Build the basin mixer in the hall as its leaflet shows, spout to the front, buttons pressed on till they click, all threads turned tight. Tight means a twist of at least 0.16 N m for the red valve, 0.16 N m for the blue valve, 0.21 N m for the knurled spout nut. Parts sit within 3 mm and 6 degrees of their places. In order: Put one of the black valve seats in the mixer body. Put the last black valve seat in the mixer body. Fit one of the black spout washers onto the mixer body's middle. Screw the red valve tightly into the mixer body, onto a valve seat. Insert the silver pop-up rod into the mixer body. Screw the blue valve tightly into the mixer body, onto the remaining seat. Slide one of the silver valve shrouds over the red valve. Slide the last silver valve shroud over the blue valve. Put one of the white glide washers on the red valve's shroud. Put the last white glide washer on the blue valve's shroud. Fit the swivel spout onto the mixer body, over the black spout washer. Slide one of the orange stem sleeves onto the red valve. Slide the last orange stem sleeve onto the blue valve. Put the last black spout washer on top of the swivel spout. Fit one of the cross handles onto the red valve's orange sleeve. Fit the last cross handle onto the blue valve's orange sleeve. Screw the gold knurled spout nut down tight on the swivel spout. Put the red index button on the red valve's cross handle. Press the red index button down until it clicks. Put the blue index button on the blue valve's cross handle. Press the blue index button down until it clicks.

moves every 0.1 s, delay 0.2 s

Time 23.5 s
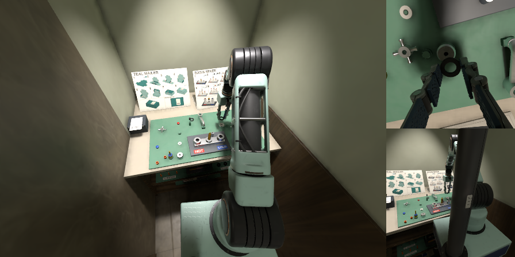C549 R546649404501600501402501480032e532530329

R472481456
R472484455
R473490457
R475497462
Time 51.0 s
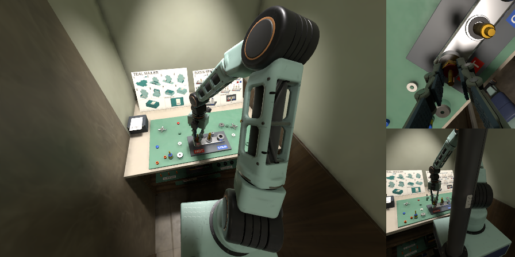C549 R507655366501600499577499436023e535519316

R500500500501556500500
R500500500500556500500
R500500500501556500500
R500500500501555499500
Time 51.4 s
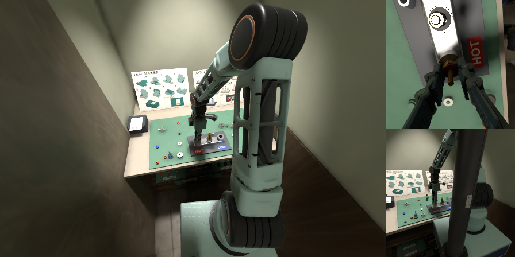C549 R507655366500600499493499400023e527517315

R500500501500555500500
R500500501500555500500e479500495
R500500501500556500500
R500500501500556500500
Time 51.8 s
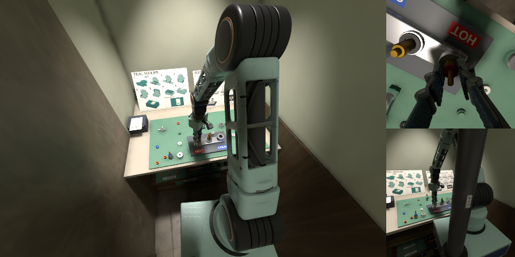C549 R507655366500600499421500438023e519517313

R500500501500555500500
R500500501500555500500
R500500501500555500500
R500500501500556500500
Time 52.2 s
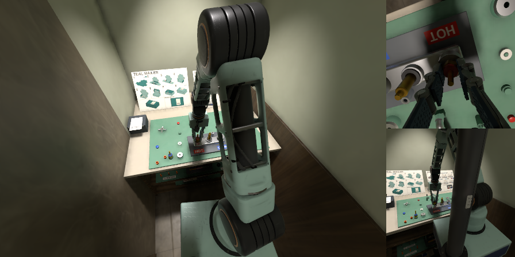C549 R507655366500600499400500507023e512517311

R499500501500555500500
R499500501500554500500
R499500501500555500500
R499500501500556500500
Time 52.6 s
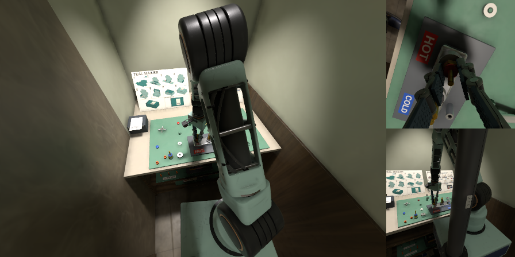C549 R507655366501600499446501584023e504519309

R499500501500556500500
R499500501500555500500
R499500501500555500500
R499500501500555500500
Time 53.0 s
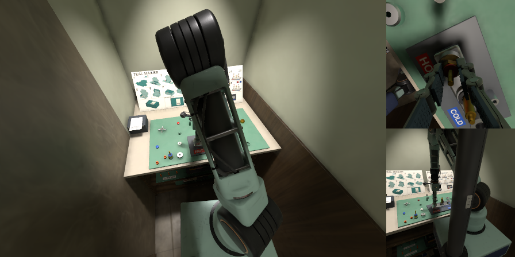C549 R507655366501600499528500596023e496521307

R499500501500556500500
R499500501500553500500e477511495
R499500501500543500500
R498500501500531500510
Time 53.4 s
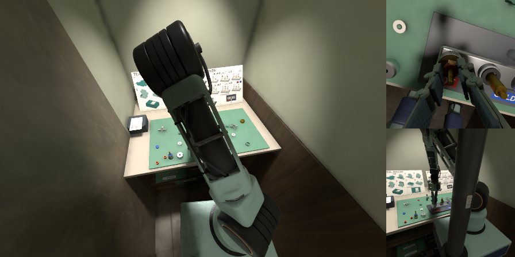C549 R507655366501600499585500553023e487525305

R498500501501517500500
R499500500500505500500
hold
R501501499500498500500
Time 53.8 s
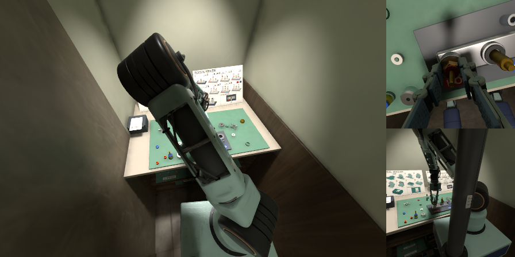C549 R507655367501600500599499516033e484527304

R500501499500488500500
R500500499500476500500
R500500500500461500500
R500500500500450500500
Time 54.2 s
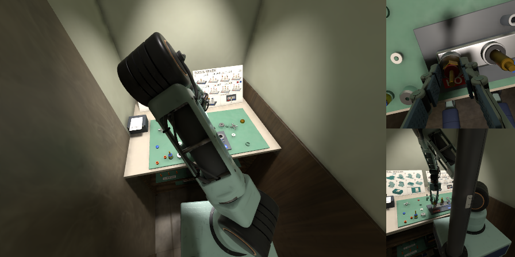C549 R507655366501600500594499534033e486526305

R500500500500445500500
R500499500500445500500
R500499500500445499500
R501500500500444499500
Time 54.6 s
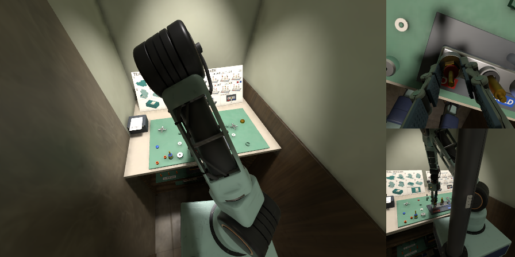C549 R507656366500600500551500586033e494522307

R501500500500445500500
R501500500499445500500
R500500500500445500500
R500500500500444500500
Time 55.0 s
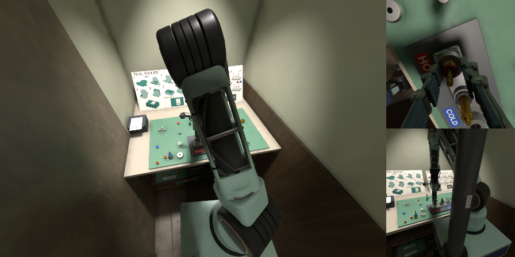C549 R507655366501600500471500596033e502519309

R500500499500445500500
R500499500500446500500
R500500500499445500500
R501500500499445500500
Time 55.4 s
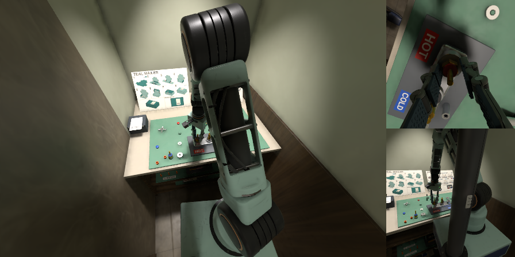C549 R507655366501600500409501542033e511517310

R501500500500445500500
R500500500500445500500
R500500500500445500500
R500500500500445500500
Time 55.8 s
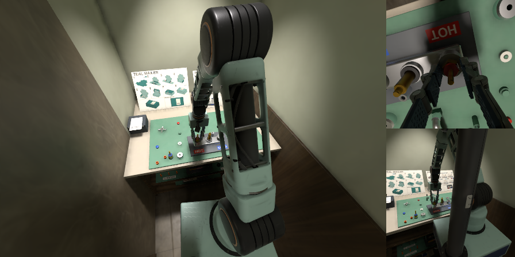C549 R507655366501600500408500460033e518517312

R500500500500444500500
R500500499500445499500
R501500500500446499500
R501500500499446500500
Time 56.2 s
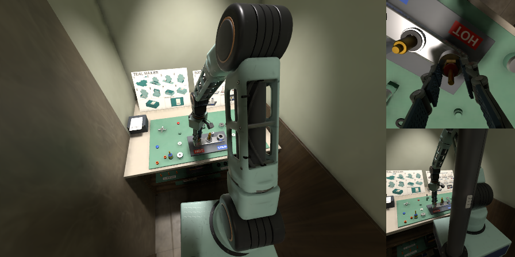C549 R507655367501600500469500405033e525517314

R500501500499444500500e515503504
R500501500500445500500
R500500499500446500500
R501500500499445500500
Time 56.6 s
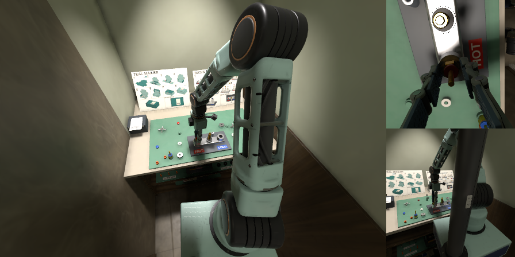C549 R507655366501600500549499413033e532518316

R500500500499444500500
R500500500500447500500
R500500500500456500500
R500500500500468500500
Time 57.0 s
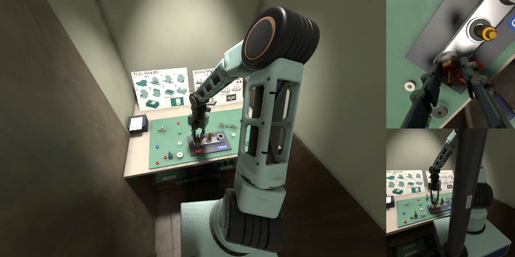C549 R507655366501600500599499487033e540520318

R500501500500484500500
hold
hold
R500500500500500500479
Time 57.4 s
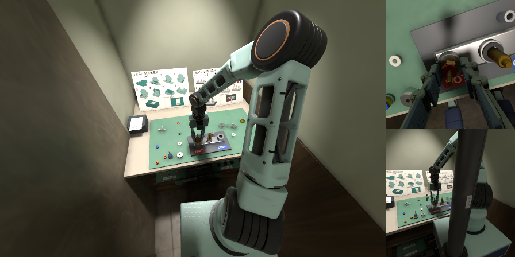C549 R507655366501600500599499517033e543521318

hold
hold
hold
hold
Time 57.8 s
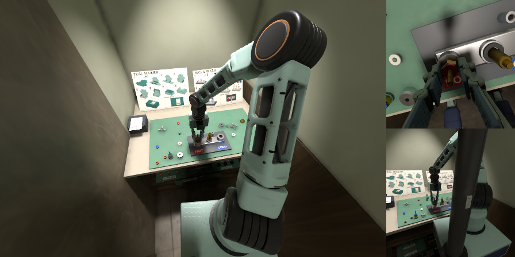C549 R507655366501600500599499517024e543521318

hold
hold
hold
R502499500500511500500
R502499500500523500500
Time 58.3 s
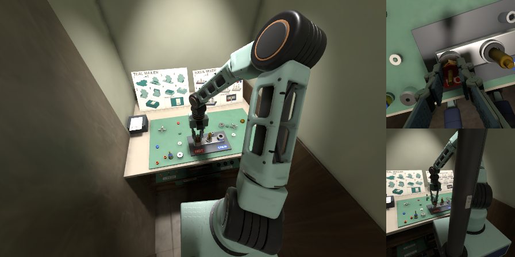C549 R507655366501600500599499515023e543521318

R501499500500535500500
R501499500500544500500
R501499500500549500500
R501499500500550500500
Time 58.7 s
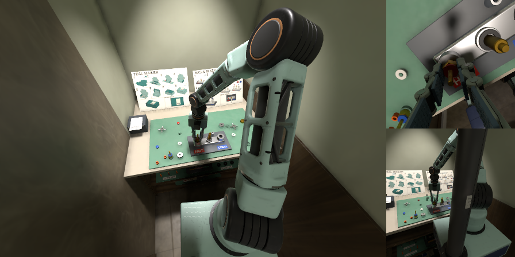C549 R507655366501600500595499469023e539520317

R501499500501550500500
R501499500501549500500
R501499500501550500500
R501499500501550500500
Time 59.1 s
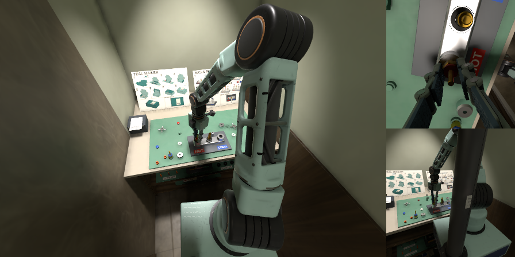C549 R507656366501600499541499409023e532518316

R501499500501550500500
R500499500501548500500
R500499500501549500500
R500499501501549500500e481498495
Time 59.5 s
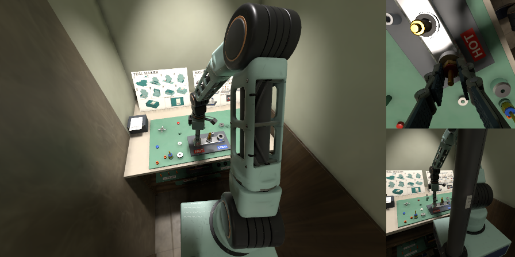C549 R507656366501600499476499403023e526517314

R500499501501549500500
R500499501501546500500
R500499501501536500500
R500499501501526499500
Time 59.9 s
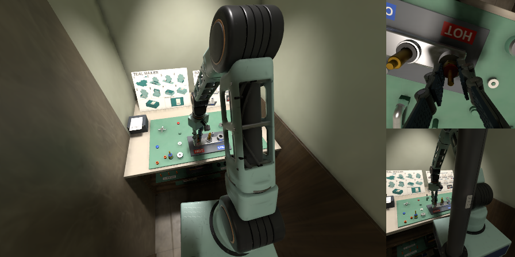C549 R507656366500600499414500449023e518517313

R500499501501521499500
R500499501501519500500
R500499501500512500500
hold
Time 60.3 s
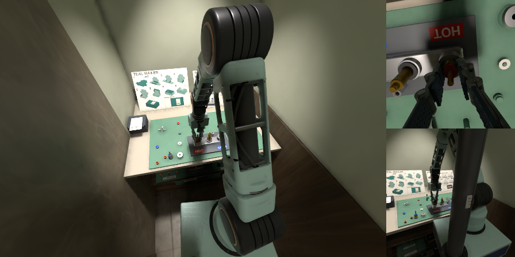C549 R507656366501600499403500477023e515517312

hold
R500499501501501500513
hold
R500499501500500500500
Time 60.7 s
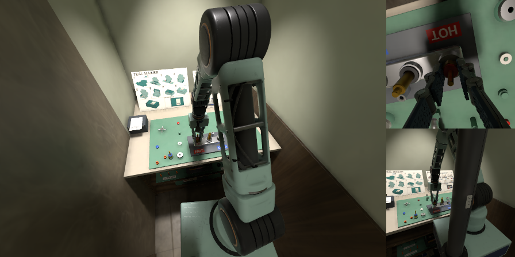C549 R507656366501600500402500479024e515517312

hold
R500498499
R500488499
R500476499500500500489
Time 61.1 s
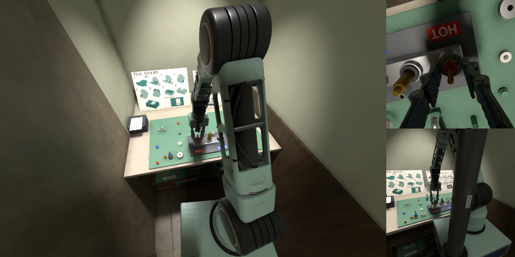C549 R507655366501600500402500479036e515517311

R500467500
R499465503
R495473517
R491483532
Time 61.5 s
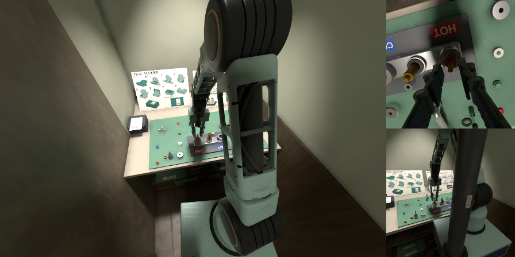C549 R506641368500600500402500479025e517512304

R488496543
R486503551
R485508554
R486511552
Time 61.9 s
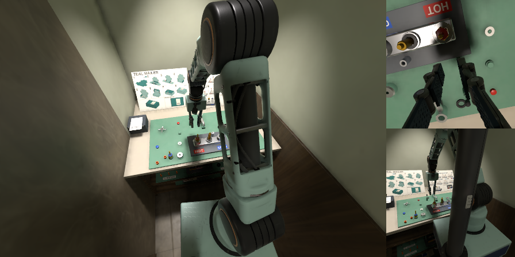C549 R501639387501600499402501479025e514519314

R486514550501501500500
R487517546
R490517533
R494515519
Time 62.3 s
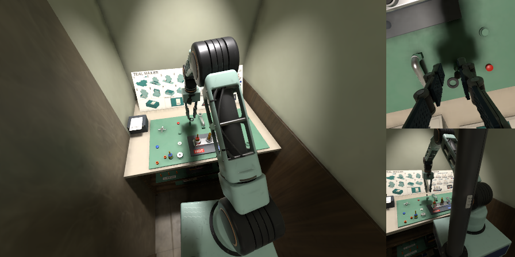C549 R496646408501600498402501480025e510535329

R497509509
hold
hold
hold
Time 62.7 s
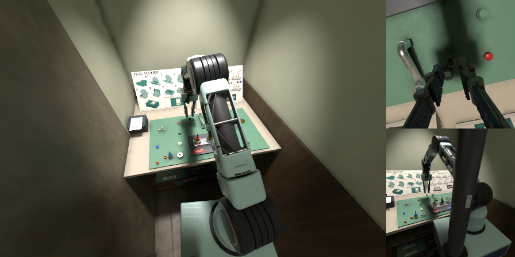C549 R494649411501600499402501480025e509542334

R500509500
R501519500
R501520500
R500514500
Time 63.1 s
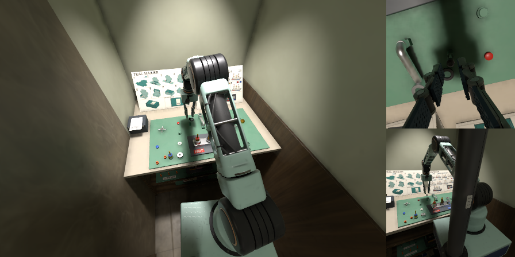C549 R495653411501600500402501480025e509543335

R500507499
hold
hold
R500500501500500500474
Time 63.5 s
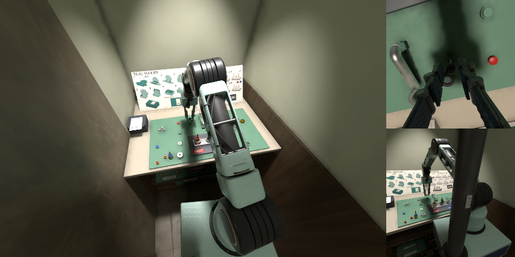C549 R495656411501600500402501480025e509544335

hold
R500500500
hold
hold
hold
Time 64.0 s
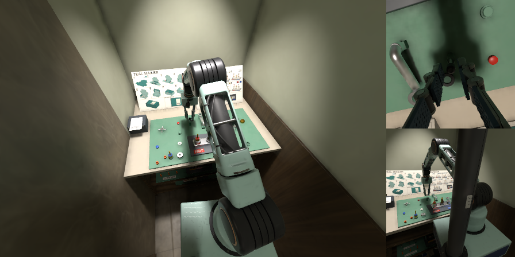C549 R495656411501600500402501480017e509545335

hold
hold
hold
hold
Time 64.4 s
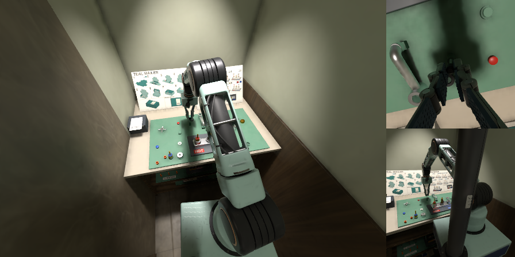C549 R495656411501600500402501480012e509545335

R500488500
R500477500
R502469498
R505470495
R517474487
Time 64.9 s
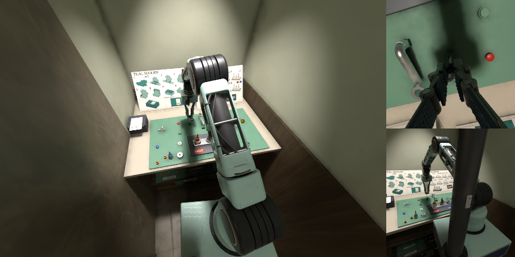C549 R495648411501600500402501480012e510540333

R530480479
R538487473
R541492470
R541497469
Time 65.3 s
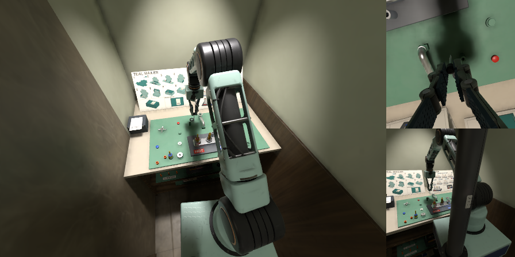C549 R506639403501600500402501480012e516528325

R542500468
R540504470
R537507473
R526510481
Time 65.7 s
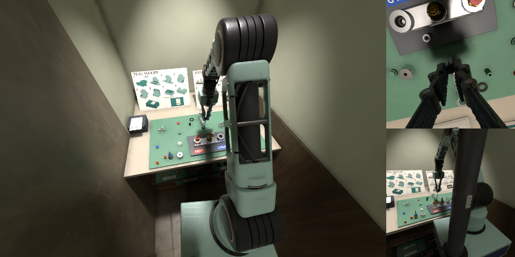C549 R524639389501600500402501480012e524519316

R515510489
R507507495
hold
hold
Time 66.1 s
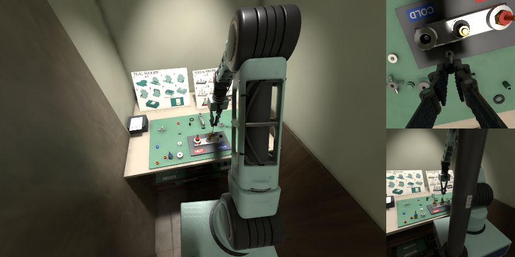C549 R532643383501600500402500480012e527518315

hold
R500501500
R501502500
R501504500e497502502
R500504500
R499504500
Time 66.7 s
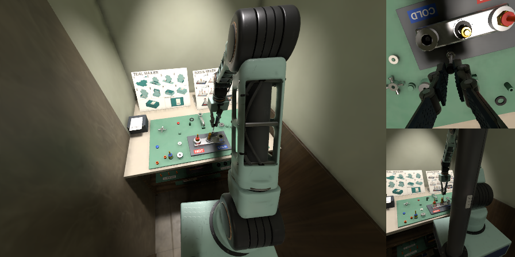C549 R533644383501600499402501480012e527518315

R500505500
R500506500
R500505500
R500505500
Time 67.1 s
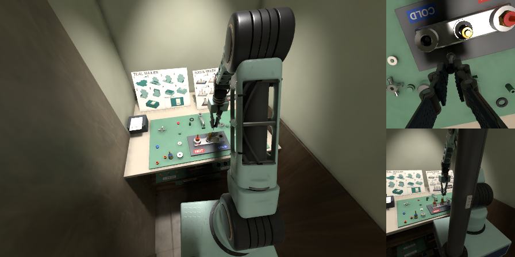C549 R533646383501600499402501480012e526519316

R500506500
R500506500
R500506500
R500505500
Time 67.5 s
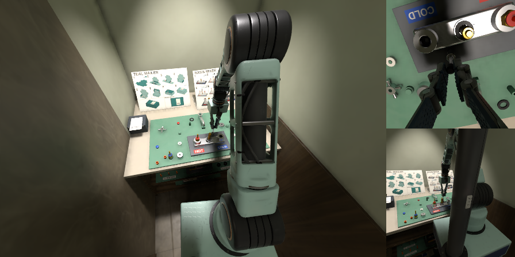C549 R533648383501600499402501480012e526520318

R500505500
R500506500
R500506500
R500505500
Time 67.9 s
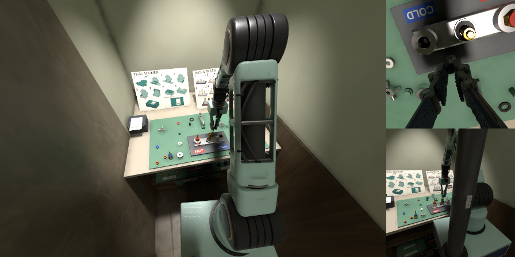C549 R533651383501600499402501480012e526521319

R500504500
R500504500
hold
hold
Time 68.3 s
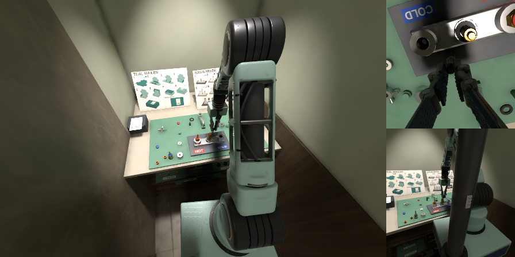C549 R533653383501600499402501480012e526522320

R500501500500500500512
hold
R500500500
hold
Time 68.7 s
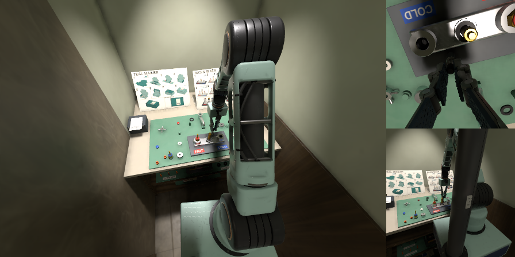C549 R533653383501600499402501480019e526522320

R500497500500500500511
R500487500
R497476498
R488470493
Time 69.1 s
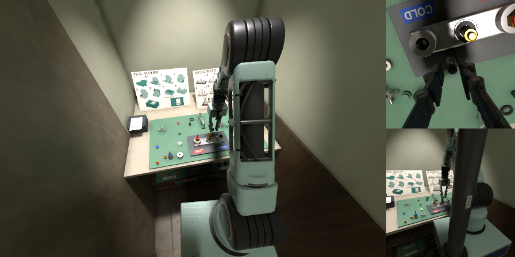C549 R533652383501600499402501480035e527521319

R477470487
R466477481
R458486476
R454493474
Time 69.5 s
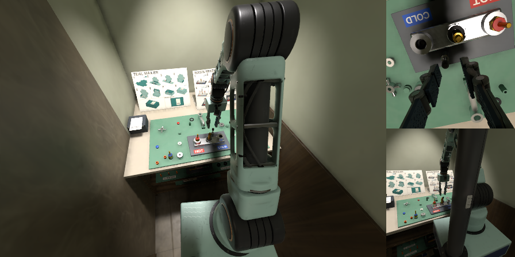C549 R526639379501600500402501480036e523514309

R454498474
R454502474
R454504473
R455506473
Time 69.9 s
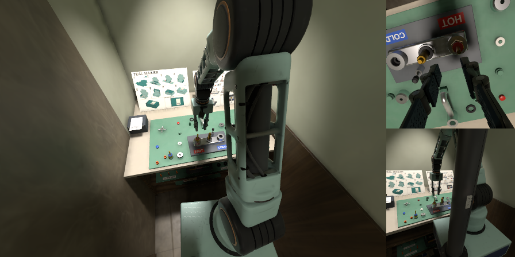C549 R503637366501600500402501480036e517510301

R454509474
R453511474
R456513475
R458516475
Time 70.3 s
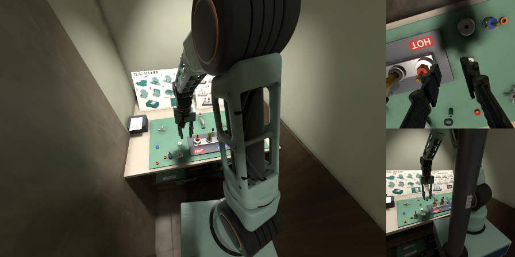C549 R486640356502600500402501480036e510510297

R464518479500499501500
R475518486
R486515492
R494508497
